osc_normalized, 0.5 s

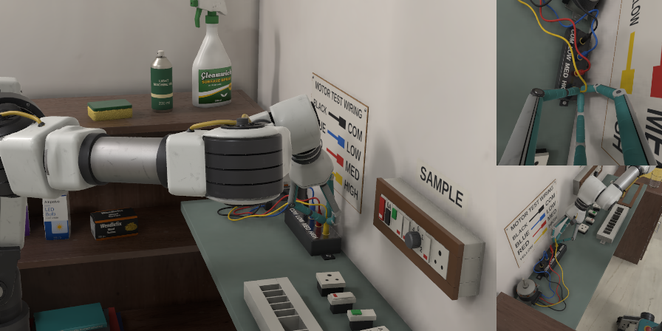R 652 -79 70, 41 34 -85, 88 -40 27, 3, tips 0 -5 197, 9 5 199, -5 7 198. Camera -2 -1329 673, 34 88 -33, 93 -35 2

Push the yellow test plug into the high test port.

[0.012, 0.003, 0.053, 0.000, 0.000, 0.000, 0.67, 0.000, 0.028, -0.024, -0.041, -0.018, -0.032, 0.042, -0.022, -0.030]
